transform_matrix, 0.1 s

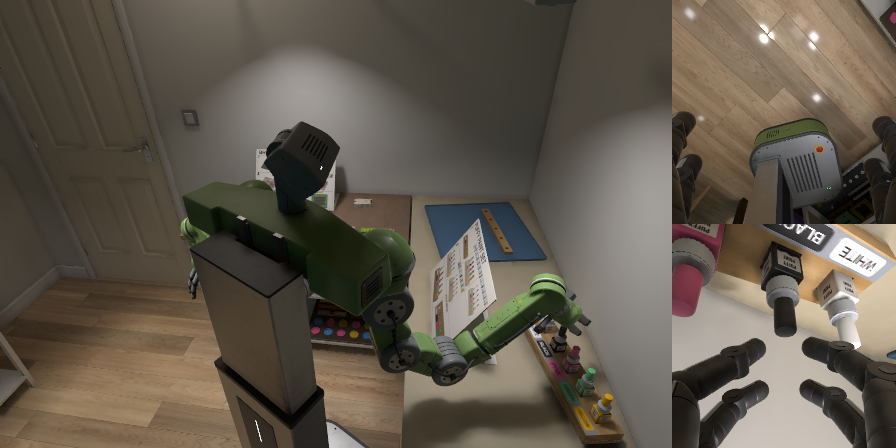R 576 -508 161, 63 -20 -75, 35 94 4, 26, tips 18 -21 147, 18 21 146, -18 20 146, -18 -20 146. L 78 543 95, 0 0 -100, 96 -30 0, 126, tips 18 74 147, 18 -74 147, -18 -74 147, -18 74 147. Base. Camera -474 -579 1061, 63 57 -54, 64 -76 -5
right matrix: -0.695 0.350 0.628 0.576 0.288 0.936 -0.202 -0.508 -0.659 0.041 -0.751 0.161; gripper: 0.026; thumb: 0.018 -0.021 0.147; index: 0.018 0.021 0.146; middle: -0.018 0.020 0.146; ring: -0.018 -0.020 0.146
left matrix: 0.296 0.955 0.001 0.078 0.955 -0.296 0.003 0.543 0.003 0.001 -1.000 0.095; gripper: 0.126; thumb: 0.018 0.074 0.147; index: 0.018 -0.074 0.147; middle: -0.018 -0.074 0.147; ring: -0.018 0.074 0.147
base: 0.000 0.000 0.000

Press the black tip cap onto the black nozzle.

right matrix: -0.696 0.350 0.627 0.562 0.288 0.936 -0.202 -0.499 -0.658 0.040 -0.752 0.209; gripper: 0.032; thumb: 0.018 -0.027 0.147; index: 0.018 0.026 0.146; middle: -0.018 0.027 0.146; ring: -0.018 -0.026 0.146
left matrix: 0.296 0.955 0.002 0.077 0.955 -0.296 0.002 0.544 0.002 0.001 -1.000 0.095
